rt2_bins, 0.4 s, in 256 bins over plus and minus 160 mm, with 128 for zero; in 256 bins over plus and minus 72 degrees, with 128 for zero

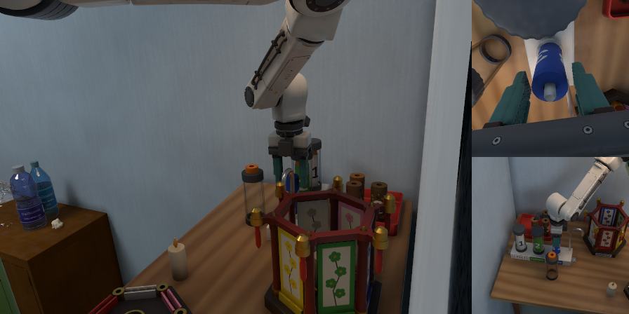R 576 422 139, 0 0 -100, 99 -12 0, 52. Base. Camera 701 -395 490, -29 90 -32, 96 28 -9

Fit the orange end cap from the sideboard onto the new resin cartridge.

0 127 128 153 128 128 128 115 128 128 128
